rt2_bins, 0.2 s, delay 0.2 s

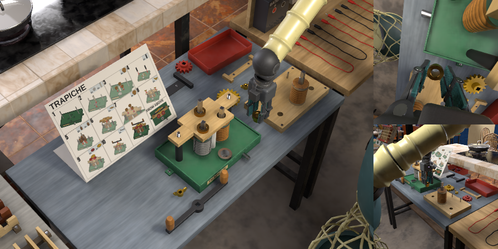R 581 9 81, 0 1 -100, 99 -14 0, 37. Base. Camera 43 1128 1407, 40 -52 -75, -80 -60 0

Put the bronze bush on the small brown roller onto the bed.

0 127 127 113 128 128 128 255 128 128 128
